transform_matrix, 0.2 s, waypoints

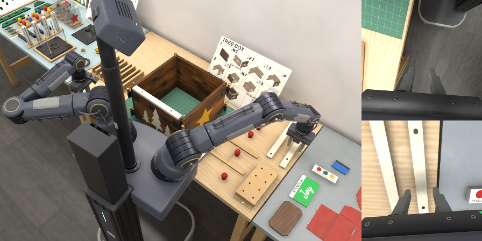R 537 -523 49, 0 0 -100, -5 -100 0, 46. L 152 425 164, 0 0 -100, -100 -8 0, 30. Base. Camera -523 -569 1313, 54 35 -77, 56 -83 1
right matrix: 0.999 -0.054 0.000 0.537 -0.054 -0.999 0.000 -0.523 0.000 0.000 -1.000 0.049; gripper: 0.046
left matrix: 0.080 -0.997 -0.001 0.152 -0.997 -0.080 -0.001 0.425 0.001 0.001 -1.000 0.164; gripper: 0.030
base: 0.000 0.000 0.000

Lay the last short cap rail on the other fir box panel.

right matrix: 0.999 -0.050 0.000 0.537 -0.050 -0.999 0.002 -0.523 0.000 -0.002 -1.000 0.027
left matrix: 0.080 -0.997 -0.002 0.152 -0.997 -0.080 -0.008 0.425 0.008 0.003 -1.000 0.164
base: 0.000 0.000 0.001
